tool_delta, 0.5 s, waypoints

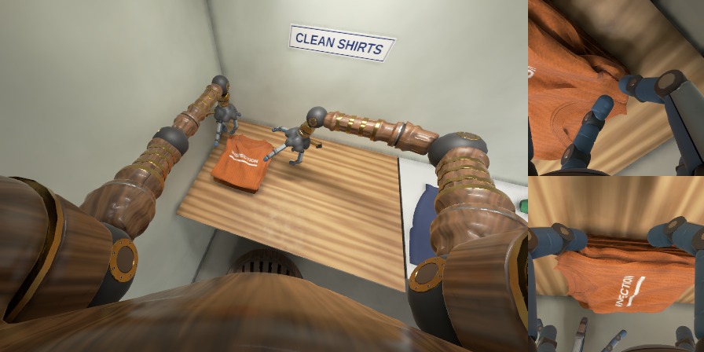R 116 755 576, -33 94 10, -81 -23 -54, 174, tips 0 -55 177, 60 0 179, 0 139 161, -137 0 162. L -216 792 767, -4 100 -8, -92 -1 39, 16, tips 0 18 179, 137 0 165, 0 -18 179, -146 0 157. Base. Head 5 60. Camera 1734, 0 87 50, 100 0 0

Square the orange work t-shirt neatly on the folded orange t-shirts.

R500500500500500500501t500499500i500501500m500500500r499500499 L500499495500500500500t500500500i507500494m500500500r500500500 B500500500
